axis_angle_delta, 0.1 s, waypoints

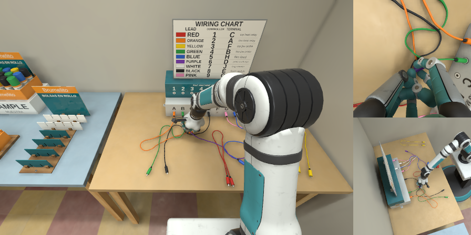R 592 115 887, 20 11 -97, 72 -69 7, 20, tips 0 24 107, 19 -7 145, 12 16 146, 5 -9 126, 23 9 80. Base. Head 0 45. Camera 24 188 1557, 71 0 -71, 0 -100 0

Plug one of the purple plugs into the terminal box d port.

position: 0.8 -1.9 0.0; rotation: 0.01 -0.03 -1.00 17.9; gripper: 2.6; thumb: 0.0 0.4 -0.7; index: -0.3 0.7 -0.2; middle: 0.0 -0.8 -0.3; ring: 0.7 -0.6 -1.1; little: -0.2 -0.3 1.4
base: 0.0 0.0 0.0
head: -0.5 0.4
